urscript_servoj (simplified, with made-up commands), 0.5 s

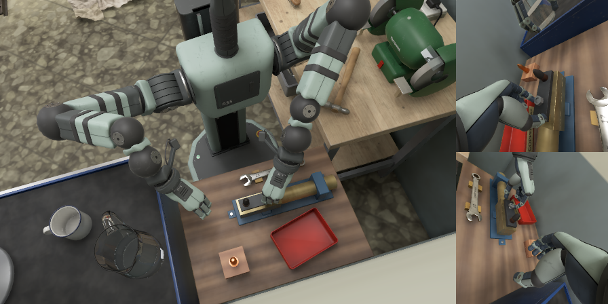R joints 155 65 60 125 65 -22 -58, 412 -231 138, 1 -1 -100, 81 59 0, 47, tips 13 9 105, 18 69 106, 3 69 105, -10 69 102. L joints 153 7 41 113 11 -14 -25, 450 -35 92, 0 0 -100, -67 74 0, 17, tips 13 -21 105, 13 -64 106, 5 -37 63, -8 -34 56. Torso joints 639. Base. Camera 664 -185 937, -40 9 -91, 35 93 -6
right: servoj([2.7101, 1.1310, 1.0507, 2.1744, 1.1330, -0.3861, -1.0161])
right: rq_move(105)
right: set_thumb([0.013, 0.009, 0.105])
right: set_index([0.018, 0.069, 0.106])
right: set_middle([0.003, 0.069, 0.105])
right: set_ring([-0.010, 0.069, 0.102])
left: servoj([2.6790, 0.1229, 0.7081, 1.9648, 0.1881, -0.2382, -0.4380])
left: rq_move(202)
left: set_thumb([0.013, -0.021, 0.105])
left: set_index([0.013, -0.064, 0.106])
left: set_middle([0.005, -0.037, 0.063])
left: set_ring([-0.008, -0.034, 0.056])
set_torso([0.639])
set_base([0.000, 0.000, 0.0000])

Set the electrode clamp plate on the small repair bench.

right: servoj([2.7122, 1.1319, 1.0515, 2.1769, 1.1346, -0.3869, -1.0148])
right: rq_move(104)
right: set_index([0.018, 0.070, 0.105])
left: servoj([2.6442, 0.0946, 0.7034, 1.8893, 0.1861, -0.2702, -0.4463])
left: rq_move(211)
left: set_index([0.013, -0.058, 0.105])
left: set_middle([0.005, -0.037, 0.062])
left: set_ring([-0.008, -0.034, 0.055])
set_base([0.000, 0.000, 0.0015])
